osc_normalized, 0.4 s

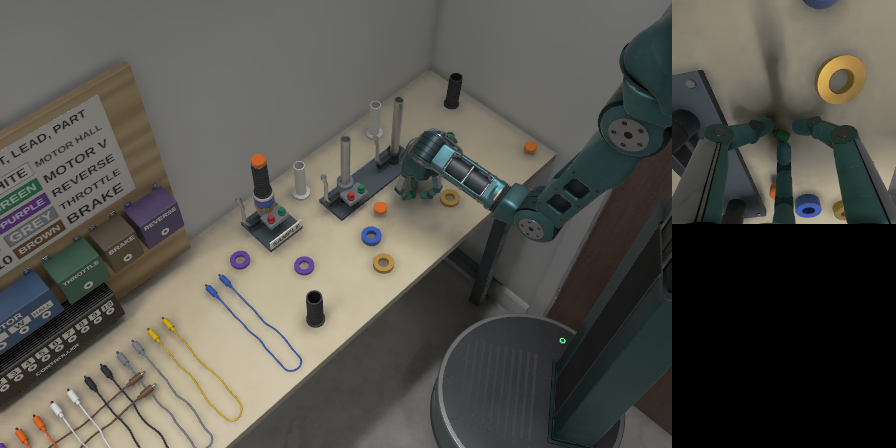R 418 -206 18, 0 1 -100, -29 96 0, 26, tips 0 -23 152, 17 10 151, -19 11 151. Base. Camera 357 827 1338, 14 -55 -82, -97 -24 -1

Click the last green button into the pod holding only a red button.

[0.048, -0.045, -0.021, -0.008, 0.002, 0.079, 0.82, 0.000, 0.065, -0.002, -0.054, -0.029, -0.004, 0.053, -0.026, -0.002, 0.000, 0.000, 0.000]
